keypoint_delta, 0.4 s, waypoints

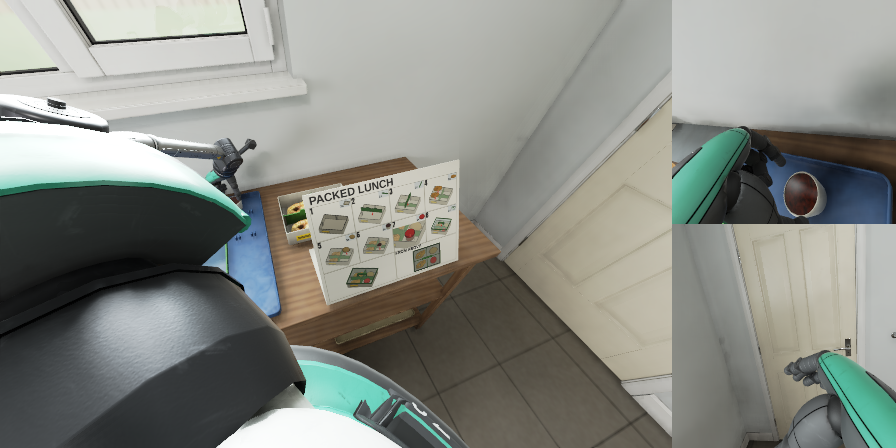R 424 78 175, 10 60 79, 95 -30 11, 96, tips 15 -12 123, 21 106 124, 4 106 125, -13 107 122, -28 104 102. L -380 521 605, 0 100 0, 89 0 -45, 40, tips 15 -8 125, 16 -83 125, 6 -44 73, -10 -40 65, -21 -39 59. Base. Head 40 48. Camera 1454, -1 75 66, 100 1 0

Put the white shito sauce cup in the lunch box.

R500500500 L500533500505500498497499502t500502500i500496500m500501501r500500500l500500501 B500500500
